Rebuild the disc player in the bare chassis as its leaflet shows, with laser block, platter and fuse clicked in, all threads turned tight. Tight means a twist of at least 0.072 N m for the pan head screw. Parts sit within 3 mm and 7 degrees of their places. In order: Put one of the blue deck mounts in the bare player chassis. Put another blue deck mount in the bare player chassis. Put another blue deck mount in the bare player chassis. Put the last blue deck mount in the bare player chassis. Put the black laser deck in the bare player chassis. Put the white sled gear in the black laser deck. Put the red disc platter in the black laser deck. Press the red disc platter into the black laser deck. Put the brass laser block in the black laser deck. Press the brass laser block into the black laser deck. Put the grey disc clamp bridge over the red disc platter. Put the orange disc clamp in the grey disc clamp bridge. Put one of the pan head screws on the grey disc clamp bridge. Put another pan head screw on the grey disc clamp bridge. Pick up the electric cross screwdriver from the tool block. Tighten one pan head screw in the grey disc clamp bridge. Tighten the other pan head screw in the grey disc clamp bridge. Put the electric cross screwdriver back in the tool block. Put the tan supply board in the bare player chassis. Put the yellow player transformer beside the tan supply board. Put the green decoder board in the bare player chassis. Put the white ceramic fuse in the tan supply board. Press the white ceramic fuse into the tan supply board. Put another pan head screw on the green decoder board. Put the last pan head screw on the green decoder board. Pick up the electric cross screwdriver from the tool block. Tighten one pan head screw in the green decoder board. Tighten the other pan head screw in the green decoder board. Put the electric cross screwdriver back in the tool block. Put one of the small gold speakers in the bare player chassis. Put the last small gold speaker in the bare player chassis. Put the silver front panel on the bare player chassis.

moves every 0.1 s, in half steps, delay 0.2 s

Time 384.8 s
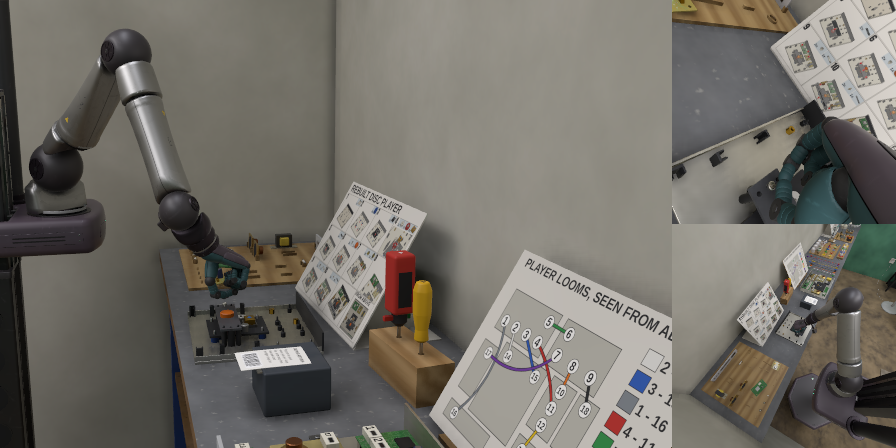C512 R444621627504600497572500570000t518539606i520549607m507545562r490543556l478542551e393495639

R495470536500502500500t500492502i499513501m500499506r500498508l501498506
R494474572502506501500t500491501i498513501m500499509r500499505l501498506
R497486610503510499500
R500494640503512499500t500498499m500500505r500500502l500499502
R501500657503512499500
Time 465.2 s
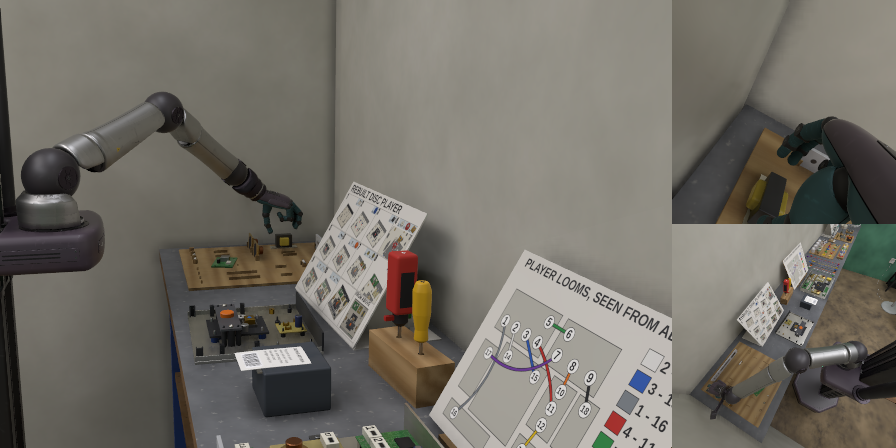C512 R460618795513596523595481526061t515509625i523584625m507584625r490540566l478539560e395528704

R499498497
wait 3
R502504492500498500500
R505512491
R505526489502498501500
R502534492
R499528496
hold
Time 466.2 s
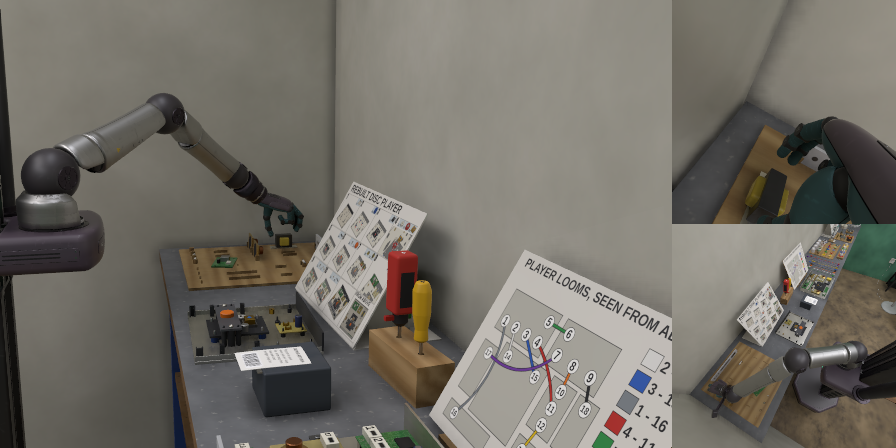C512 R461622794513596523595481526061t515509625i523584625m507584625r490540566l478539560e396530704

hold
hold
Rt500504500i500495500m500495500
hold
Ri500495500m500495500
Rt500504500i500495500m500495500
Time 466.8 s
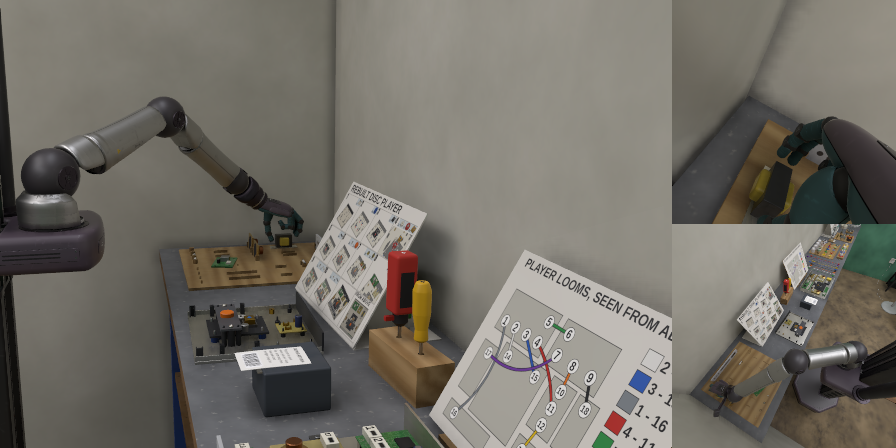C512 R461624794513596524595481526054t515511625i523581626m507580625r490540566l478539560e396531705

Ri500495500m500495500
Rt500504500i500495500m500495500
Rt500504500i501500500m499500500
Rt500507499i500497499m500497499r500500499
Rt501515498i499493499m500493498r500500497l501500497
R499498497t501520496i499489498m500489497
Rr500500497
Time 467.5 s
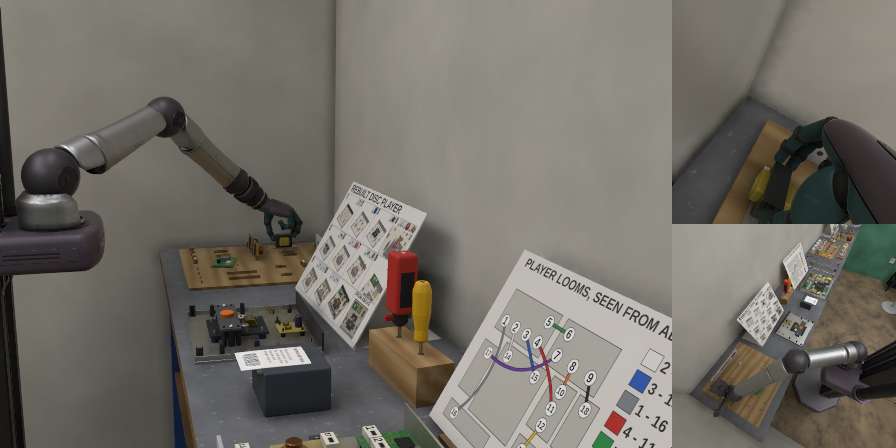C512 R461624794513596524595481526045t515516625i524576625m506576625r490540565l479539559e396531705

Rt501521496i499488498m499488497r500500497l501501497
Rr500500497
Rr500500497l500500498
Rt502521496m500489497r500500497l500500498
hold
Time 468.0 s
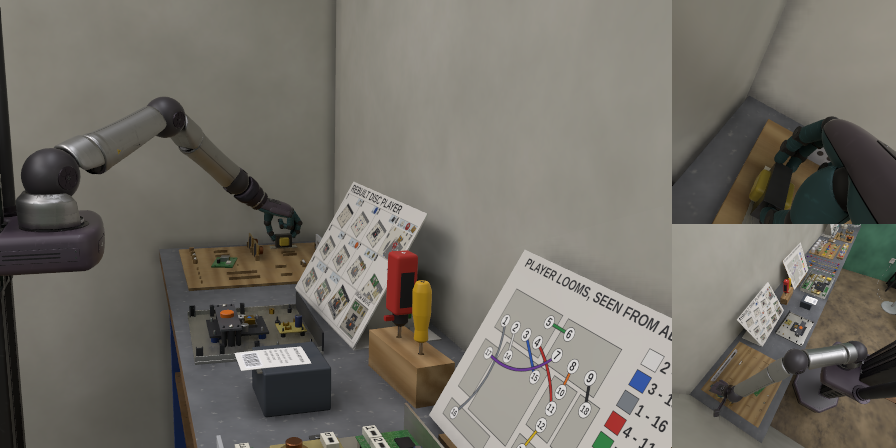C512 R461624794513596524595481526043t515516625i523575625m506575625r490540560l479539554e396531705

hold
R499480497r500501498l500501498
R497458495
R498426485
R496406465r499501499l500501499e491422470
R492416424e479398460
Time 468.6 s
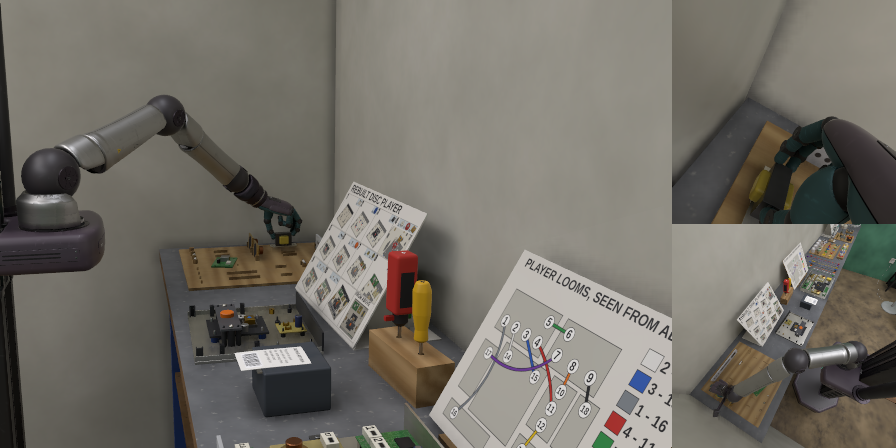C512 R461617793513596524595481526043t515516625i523575625m506574625r491541557l479541551e396528703

R487440387
R487466368r500502500
R486484370
R489492396
R488498423
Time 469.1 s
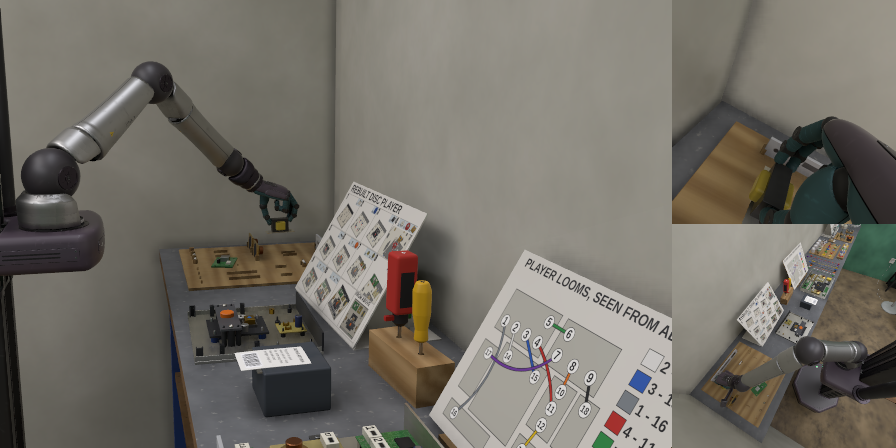C512 R459608772513596524594480526043t515516625i523575625m506574625r490543556l478541551e389507695

R494498452
hold
hold
hold
hold
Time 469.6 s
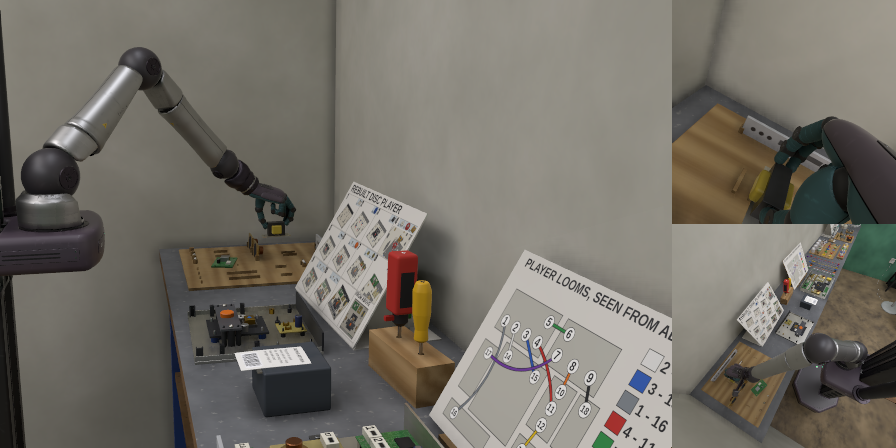C512 R458608764513596524595481526043t515516625i523575625m506574625r490543556l478541551e385503693

B500499500
B500490500
B500475501
R499494491500500500500 B500459501
R501492490 B500451501
B500451501
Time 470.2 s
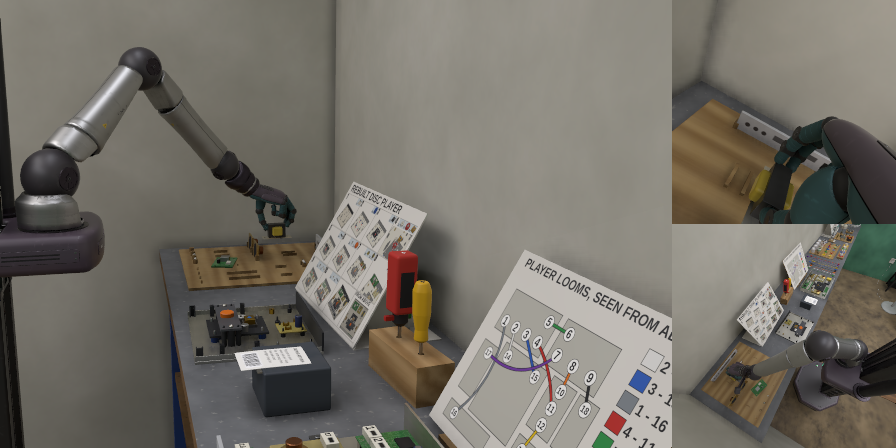C512 R460608756513596524594481527043t515516625i523575625m506574625r490543556l478541551e387502684

B500461502
B500477501
hold
hold
hold
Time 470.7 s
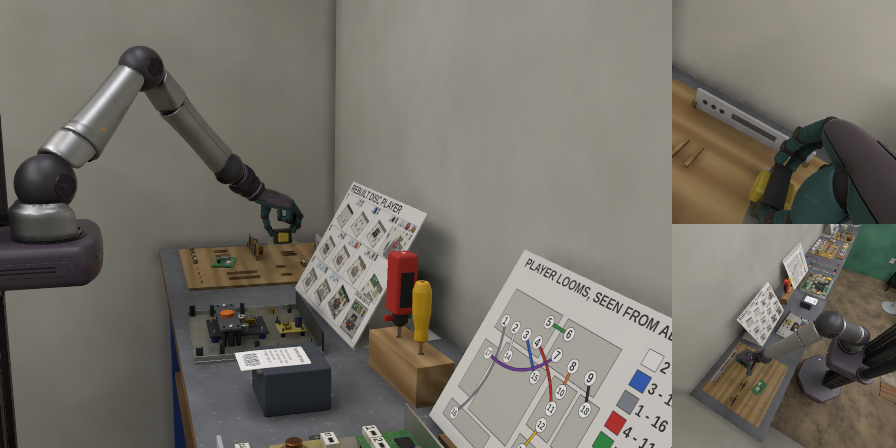C512 R465608739512596524594481527043t515516625i523575625m506574625r490543556l478541551e392503668

hold
hold
hold
hold
hold
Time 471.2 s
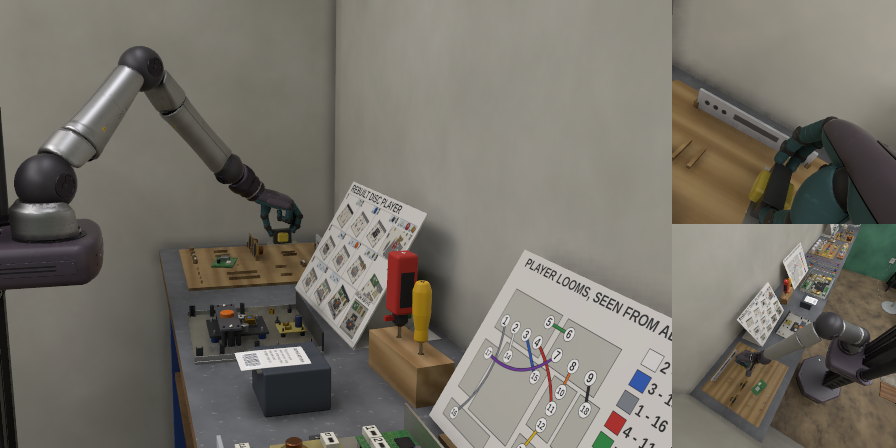C512 R464608740513596524594481527043t515516625i523575625m506574625r490543556l478541551e392503669

R499472496
R501444490
R510406476
R518382457
R529376427t500522495
R539386401
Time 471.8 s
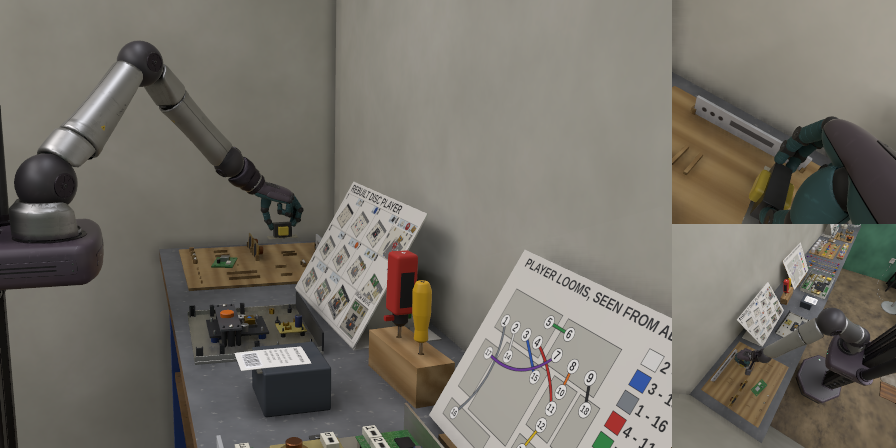C512 R465599739513596524594481527043t515516625i523575625m506574625r490543556l478541551e393496661

R547408376e501438398
R552432361
R551454350502500501500
R551472342502502501500t503522496i499490498
R550486340
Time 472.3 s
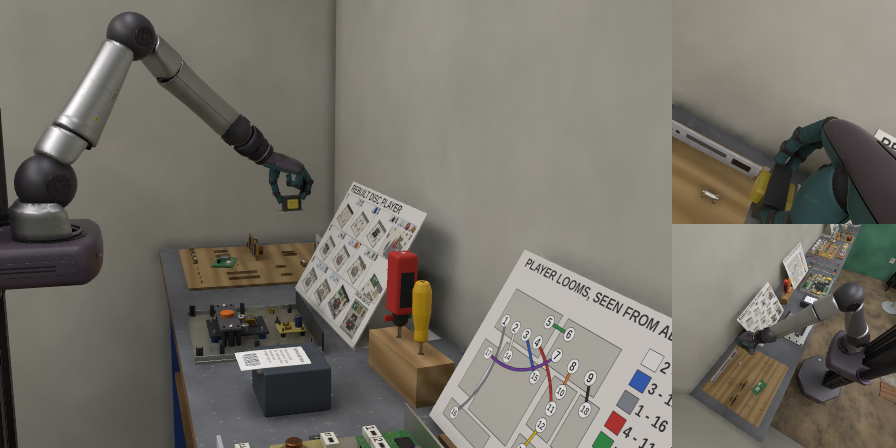C512 R475579714513596524594481527043t513516624i523574625m506574625r490543556l478541551e393483640

R549496337
R544504338
R541510337
R537516335e522498408
R533522334502502501500e525504399
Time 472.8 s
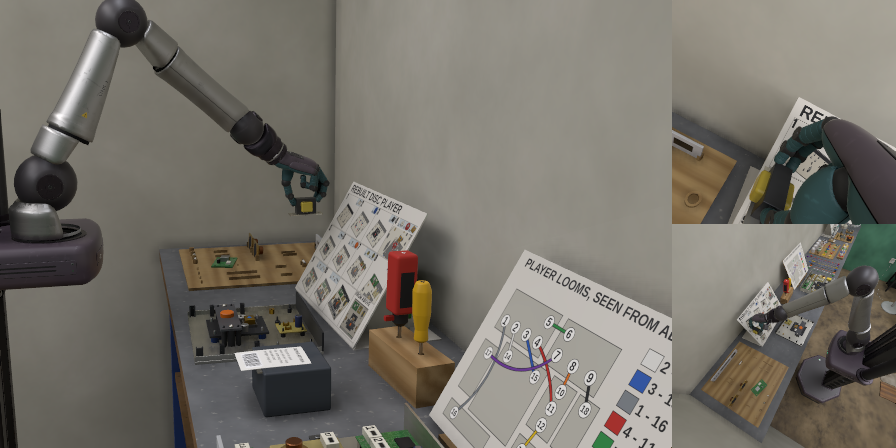C512 R485578682513596524595481526043t514516624i523574625m506574625r490543556l478541551e395479624

R529528335e527508393
R524530336
R518532336
R511534336
R503540337e511516432
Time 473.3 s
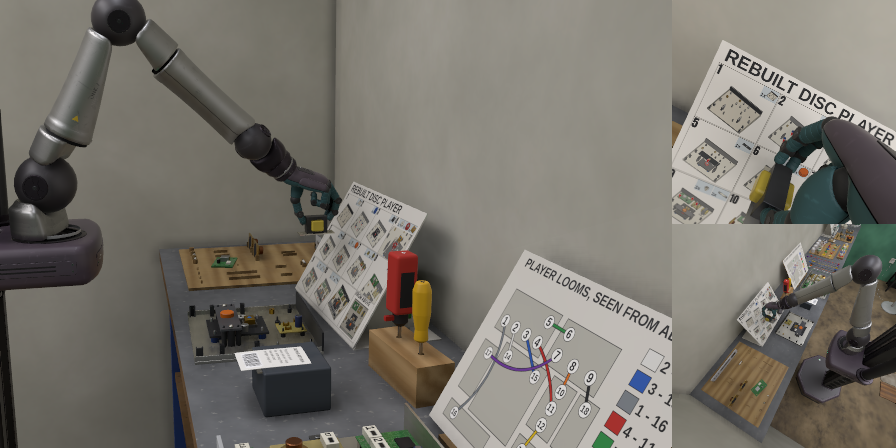C512 R491583653513596524595481525043t514516624i523574625m506574625r490543556l478541551e399480604

R494546337
R485552340
R473560345
R463572356
R457584369
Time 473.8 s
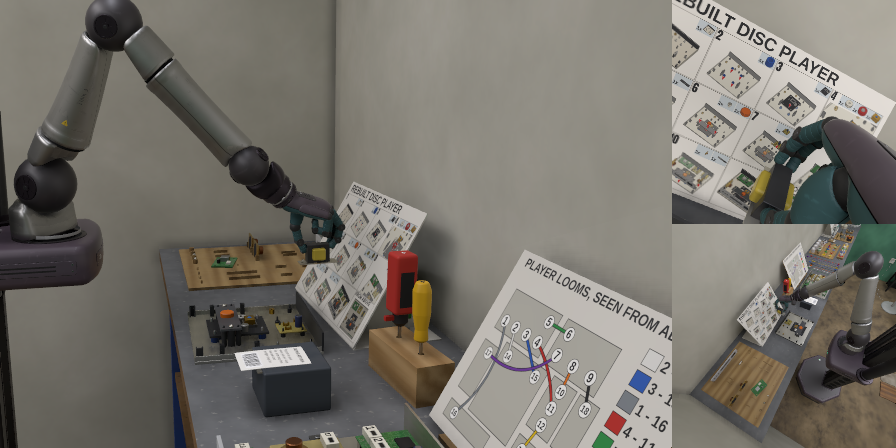C512 R491592620512596525595481525043t514516624i523574625m506574625r490543556l478541551e401483591

R458594393
R465594418500502500500
R476584449
R487566473
R495540490
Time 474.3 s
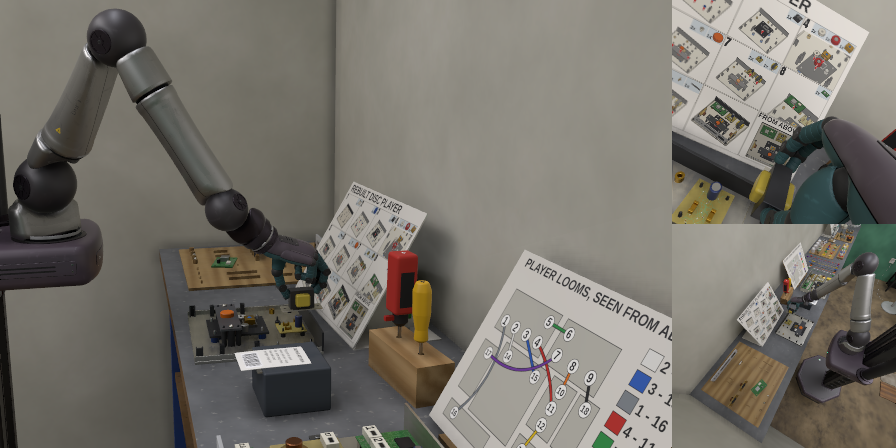C512 R483612596512596525595481525043t514516624i523574625m506574625r490543556l478541551e408492578

R497518497
hold
hold
Rt503522496
hold
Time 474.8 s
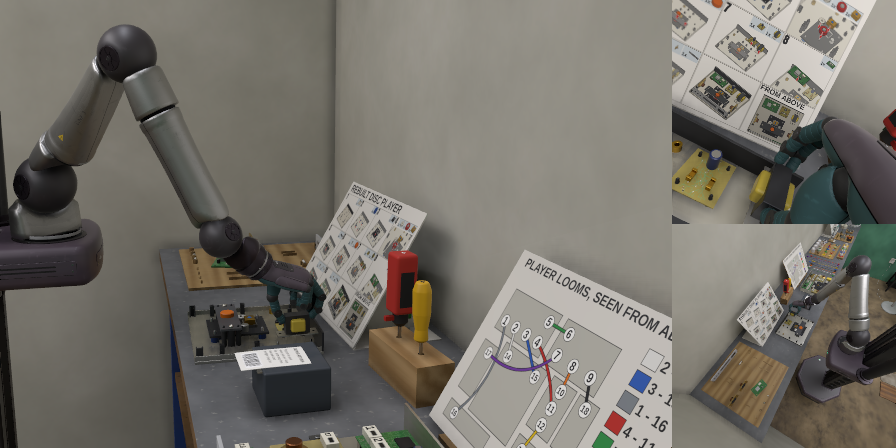C512 R483617595512596525595481525043t514516624i523574625m506574625r490543556l478541551e411496576

hold
hold
R497496503
hold
hold
hold
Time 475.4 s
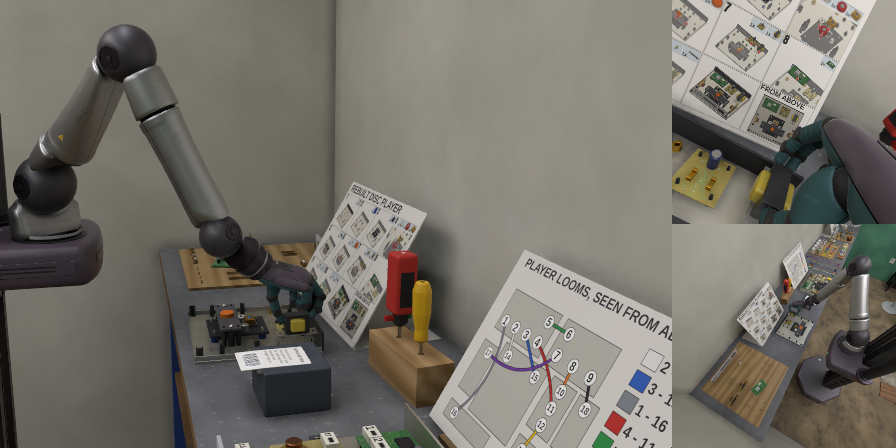C512 R483617595512596525595481524043t515516624i523574625m506574625r490543556l478541551e411496576

hold
R494504498500498500500
R490512497497498501500
R490518497
R494518498
R496516501
R497514501
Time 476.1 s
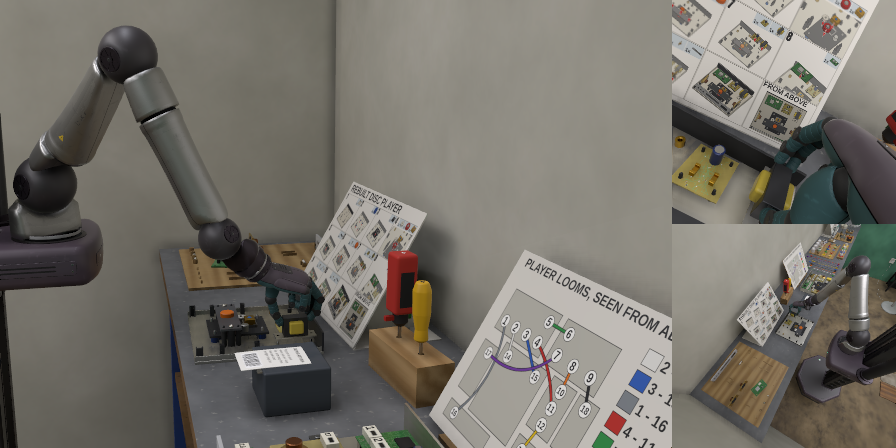C512 R482620595511596524595482526043t515516624i523574625m506574625r490543556l478541551e412497575

R497514501
R498518499
R498514499
hold
hold
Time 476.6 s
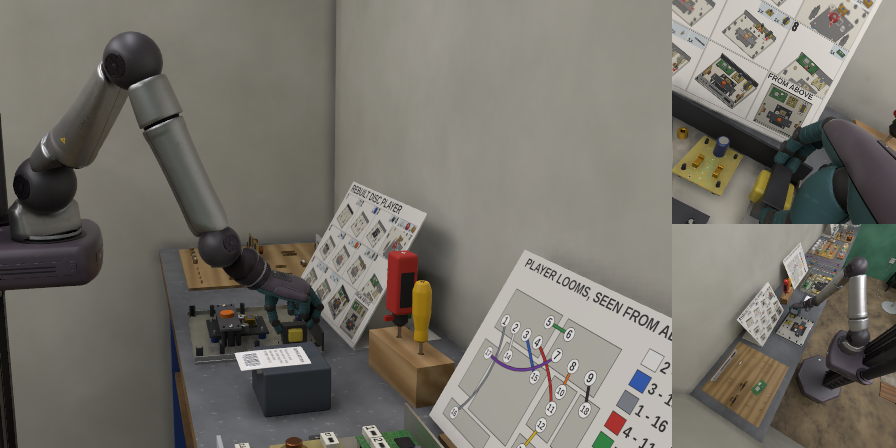C512 R481623595511596524595482526043t515516624i523575625m506574625r490543556l478541551e414500574

hold
R497498501t501517497i499492499m500493498
Rt500506500i500497500m500497500
Rt500499500i500501500m500501500
Rt500497500i500503500m500503500
Rt500496500i500505500m500505500
hold
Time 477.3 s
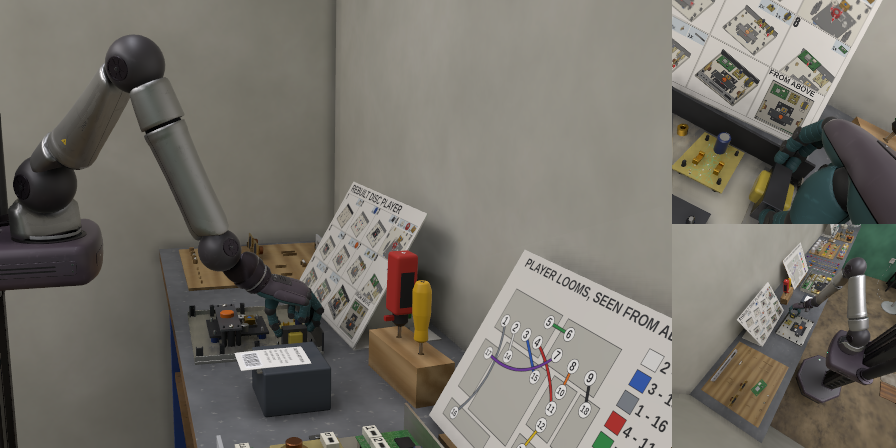C512 R482624595512596524595482525048t515513625i523576625m506576626r490543556l478541551e415500574

R498500499t500499500m500504500r500499502l500499501
Rt500501500r500500504l500498505
Rr500499504
hold
R498496499t500501500r500497504l501500502
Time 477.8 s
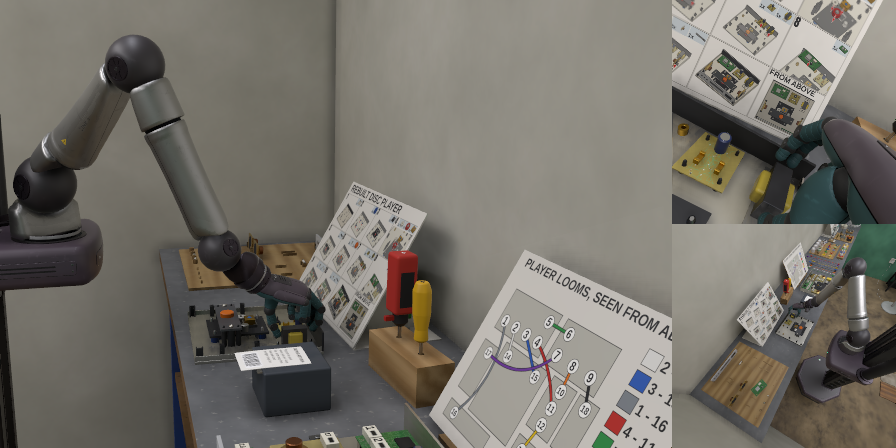C512 R482624595511596524595482526054t515512625i523580626m506581626r490542560l478539555e415500574

R497480501r500498504
R497464501l501500502e477478501
R497464501r500500502l500500502e477478501
Rr500500502e485488500
Rl500500502
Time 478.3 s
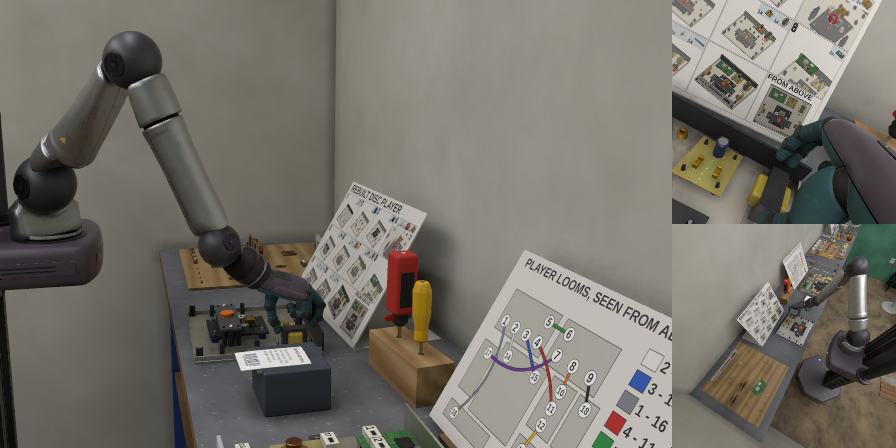C512 R481620595512596524595482526053t515512625i523580626m506581626r490540565l479539558e412497575

hold
hold
R495478509500496500500t500505500i500495500m500494500
R488456524498490499500
R476438555496478501500i500495500m500494500
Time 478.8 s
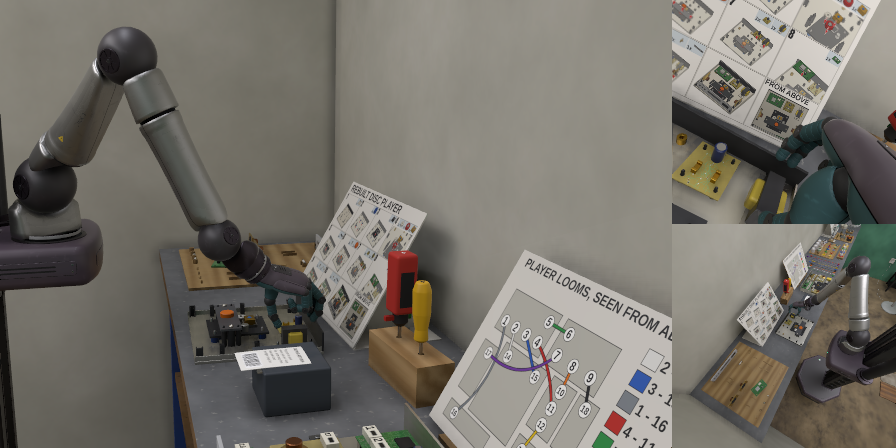C512 R481619595511596524595482526051t515514625i523579626m506580626r490540566l479539560e411496575

R464434589491466501500t500504500i500497500
R453444617491460503500t500505499i500497499m500497499
R446454634489456503500t500503500i500499500m500499500
R441466643489456501500t500501500
R439474647489458501500
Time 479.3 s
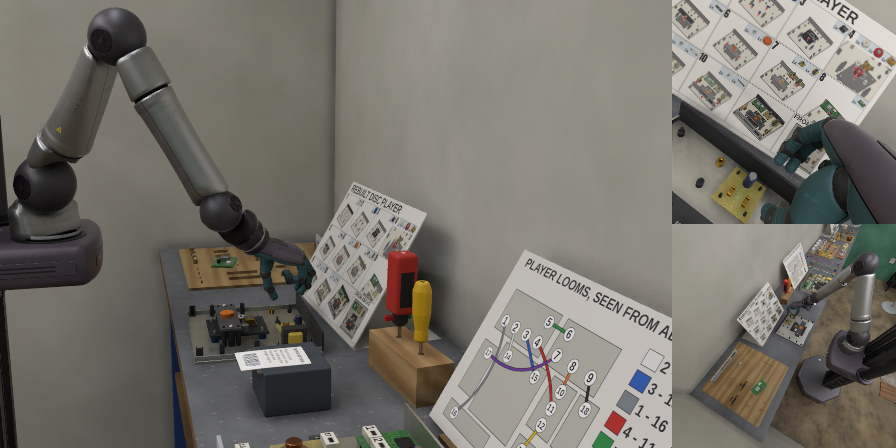C512 R475608612506598521587485546037t515521624i523573625m506573625r490540566l479539560e404487585

R439482649490460499500
R438488650490460499500
R436492650492460498500
R436494650492460498500
R436496650492462498500
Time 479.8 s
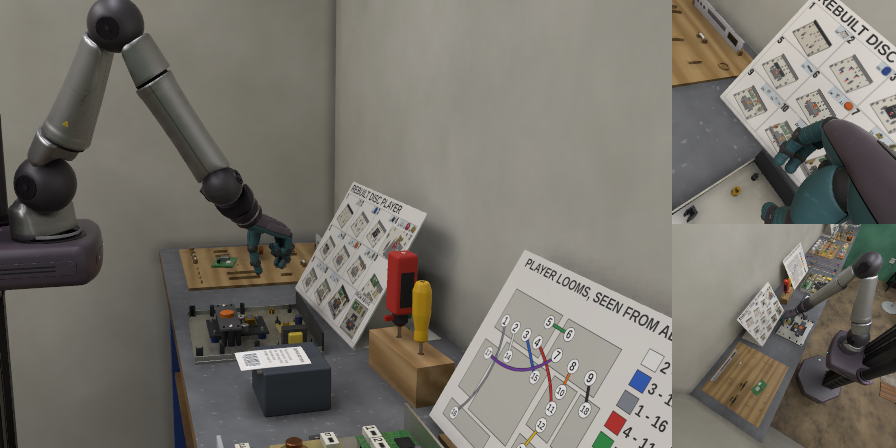C512 R462604645501599513569490572038t515520625i523573626m506573626r490540566l479539560e401482596

R438498652490464497500
R438500652490464497500
R438502652493464496500
R438504652493464496500
R438506650493466496500
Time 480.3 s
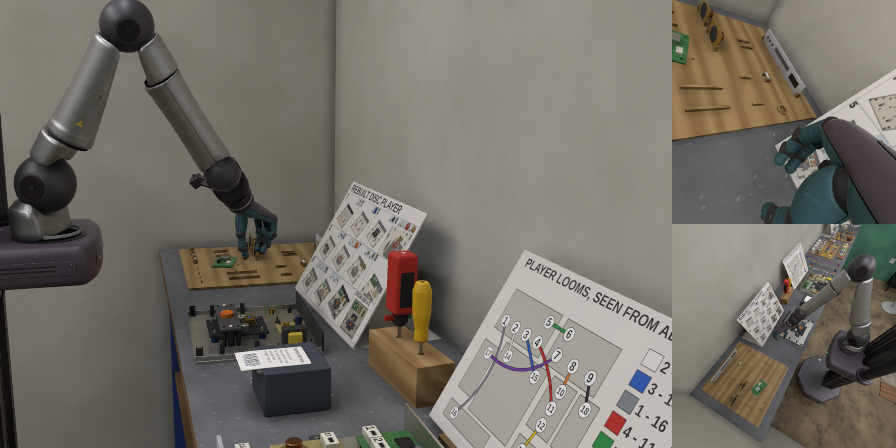C512 R451604673500600508550493587038t515520625i523573626m506573626r490540566l479539560e404483607

R438506652493466496500
R438506652494466494500
R438506652495468494500
R440508651495468494500
R440510651495468494500e457526637
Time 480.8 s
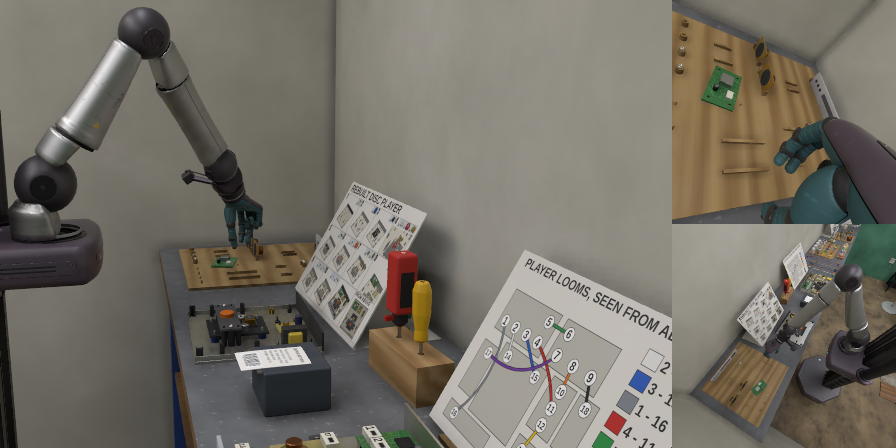C512 R439606704502600503527497596038t515520625i523573626m506573626r490540566l479539560e406486628

R440512651496468492500e449534637
R440518651496468492500e448542633
R441524647496472492500e451554623
R448534633497480495500
R455544610499488496500
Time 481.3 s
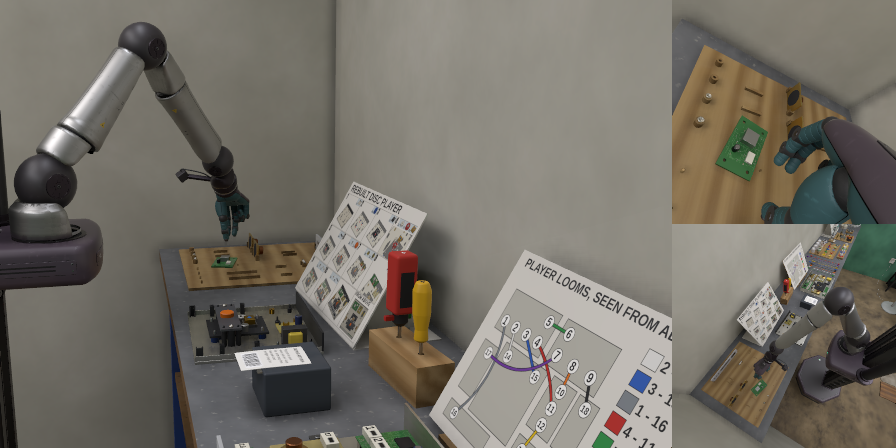C512 R428609735505600500506500600038t515520625i523573626m506573626r490540566l479539560e396493655

R469550572
R481550540
R493534515
R497518503
hold
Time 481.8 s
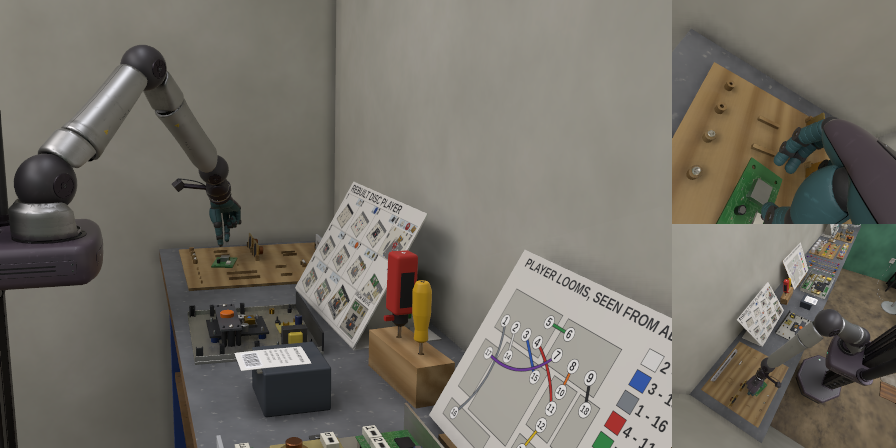C512 R422619750507600499500500600038t515520625i523573626m506573626r490540566l479539560e395503668

hold
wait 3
R499498496
hold
hold
hold
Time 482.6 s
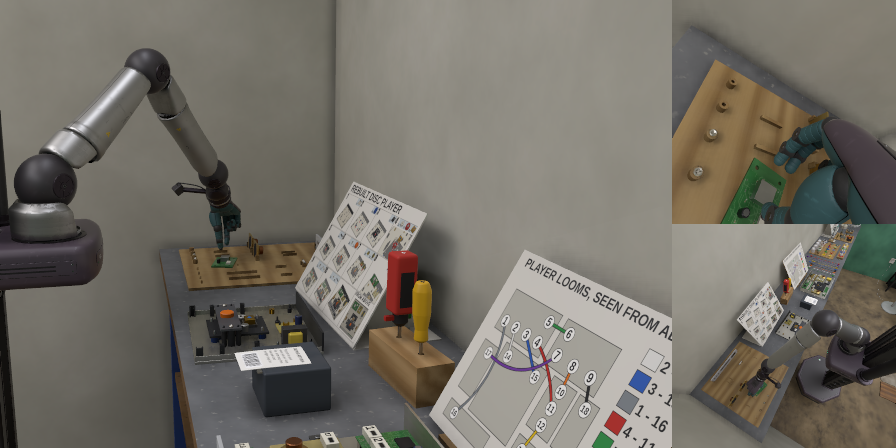C512 R422620750507600500500500600038t515520625i523573626m506573626r490540566l479539560e396504667

R503514497
R508532496499502502500
R508542496
R505540497
R501526498
hold
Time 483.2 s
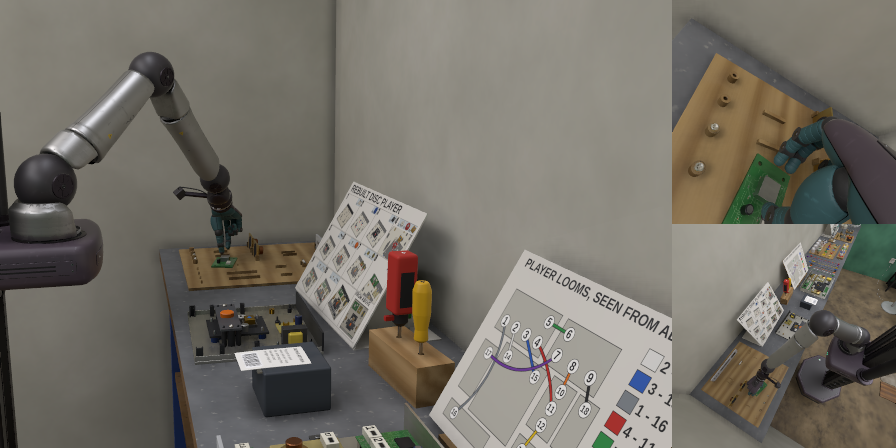C512 R423625750506600499501501600038t515520625i523573626m506573626r490540566l479539560e400508668

hold
hold
Rt500505500i500494500m500494500
hold
Rt500505500i500494500m500494500
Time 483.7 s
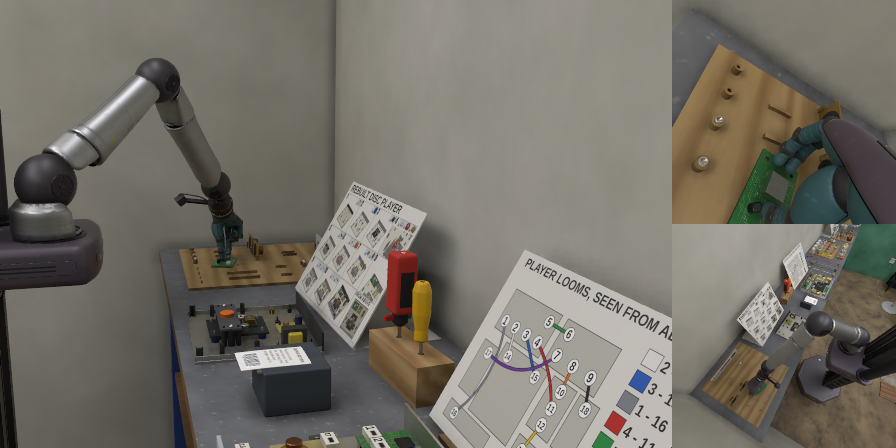C512 R423627750506600499501500600036t515521625i523572626m506572626r490540566l479539560e401509669

Rt500505500i500494500m500494500
Rt500505500i500494500m500494500
Rt500505500i500494500m500494500
Rt500500499i500498500m500494500
Rt500505499i500497499m500497499
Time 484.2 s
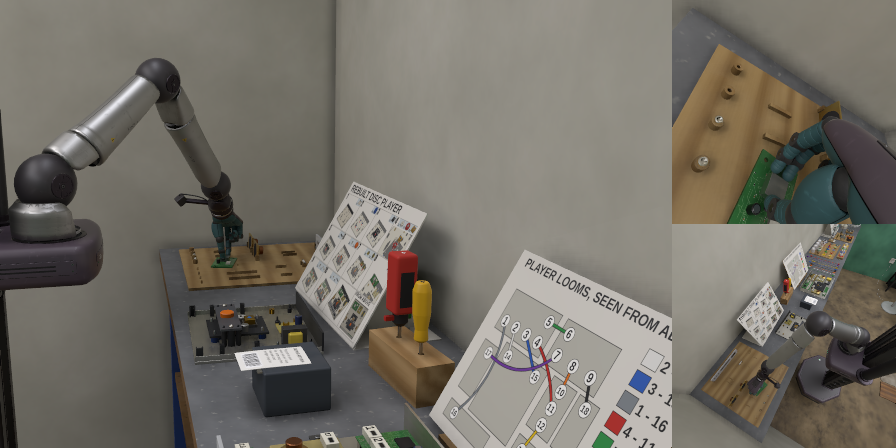C512 R423627750506600500501500600020t515528625i524563626m506563626r490540566l479539560e401509669

Rt501509498i500497499m500497498r500500498l500500498
Rm500499498r500500497
Rt501510498i499496499m500496498r500500497l501500497
Rt500508498r500500497
Rr500501498l500501498
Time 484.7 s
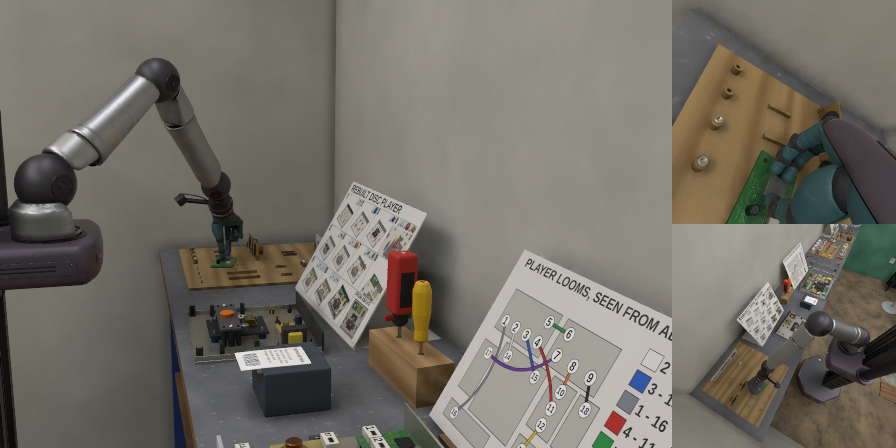C512 R423627750506600499501500600016t515530624i524562626m507561625r490540563l479539557e401509669

Rr500501498
hold
R499492496t501506499i500496499m499497499r500501499l500500499
R502474494
R512454481500498500500t501508498i500495499m499495499r500501498l501500498
R530434459502494501500t501507498i499496499m500495499r500501498l501501498e492454464
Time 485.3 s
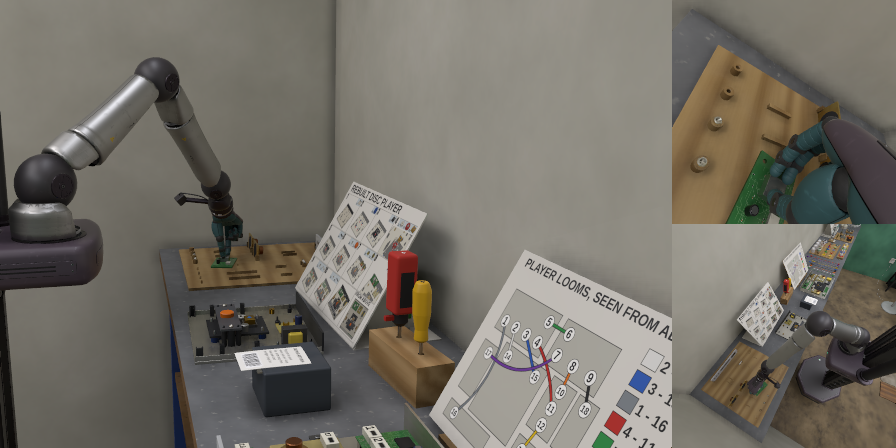C512 R424626750506600499501501600007t515536623i523557625m506559625r490541560l478540555e400508668

R550430428500490500500t500506498i499496499m500496499r499501498e510448442
R565434399500488500500t499497502i501499501m501499501r500498507l500499506e526446422
R572446376500488500500t499496503m500498502l500498507e534452410
R571460367500490500500t499497502i501498501
R551476398500492500500t500502501i500496500m500497500
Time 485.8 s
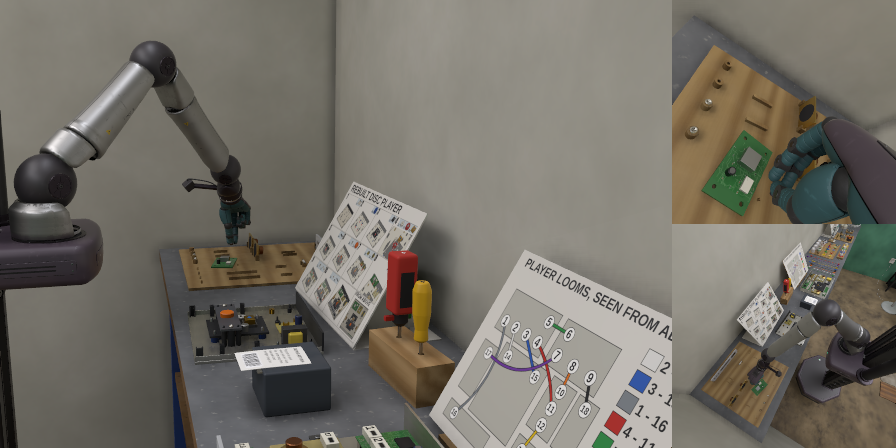C512 R433614736507600500495500600000t515539623i524554625m506553625r490540564l479539558e403498656

Rt500504500
R507496479t500504500
R500498494t500504498i499498499m500497499l500500499
Rt501508497i499495498m500495498r500500497l500500497
R499498497t500504498i499498499m500497499r500500498l501500498
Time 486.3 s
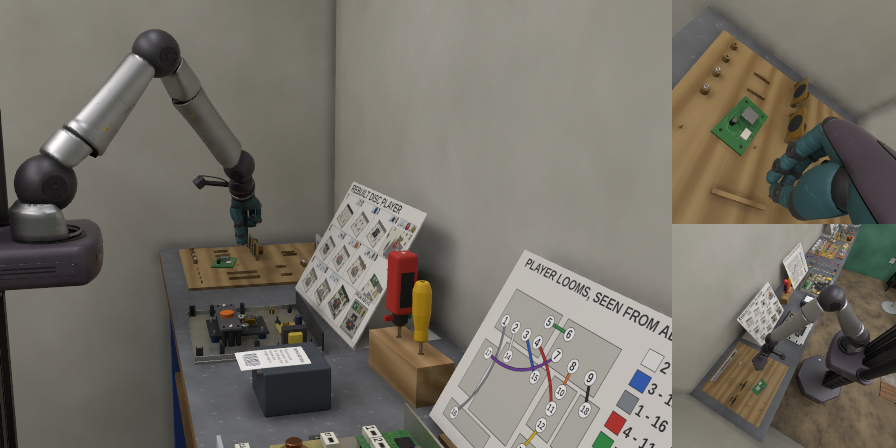C512 R440611723507600500492500600000t515541624i524550625m506550625r490540566l479539559e406494647

R492496504t500500499i500502501m500502500r500500498
R483494514t500490501i501510502m501512501r500500501l500500501
R471494539500504500500t500482501i501517501m501519501r500500502l500500502
R458496568500508500500t500481501i501520500m499519500
R447508597500510500500t500488500i499513499m499512500
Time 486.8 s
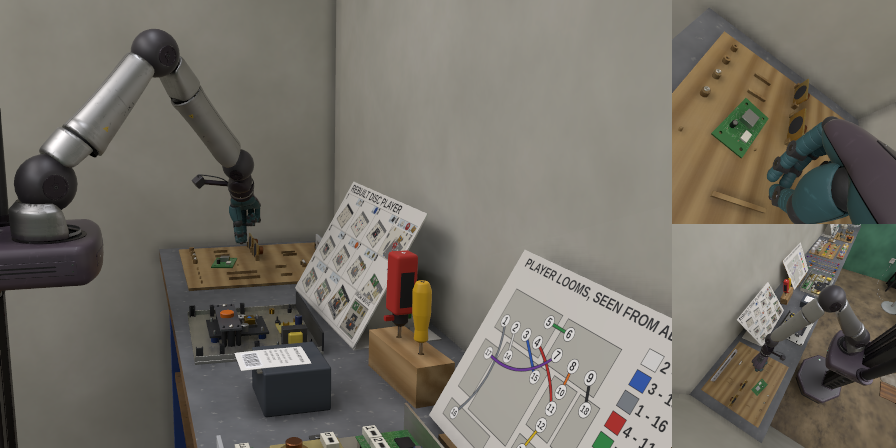C512 R438610725507600500492500600013t515532625i524559626m507561626r490540565l479539559e405494649

R440526611501512498500i499507499
R441540603501510498500m500502500
R448550580501508498500
R463548551
R477544526e503534532
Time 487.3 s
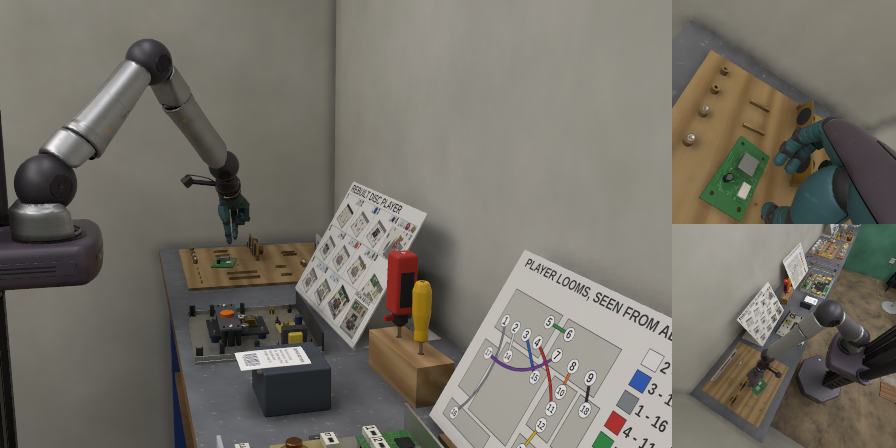C512 R427616745507600499499501600038t515520625i524573625m506573625r490540566l479539559e398501663

R490530512e509524518
Re508514509
R498506499
R497500497502500501500
hold
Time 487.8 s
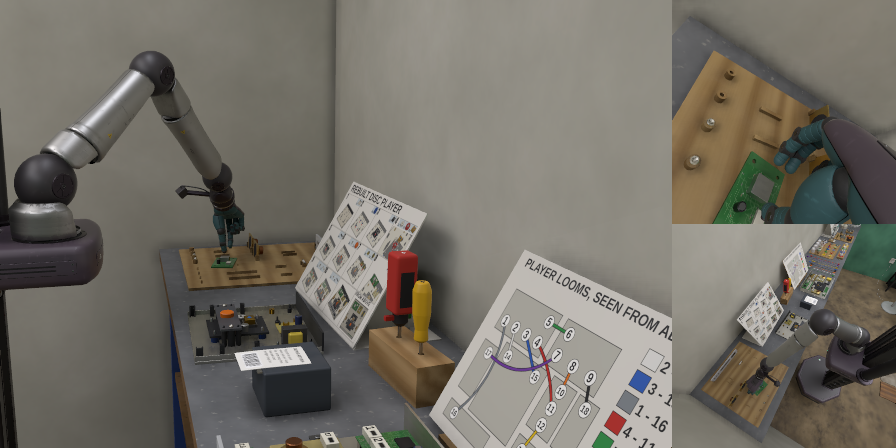C512 R425622749507600499500500600038t515520625i524573625m506573625r490540566l479539559e399505667

R499498497
hold
R501504498
R499516497
R498530499
R498536499
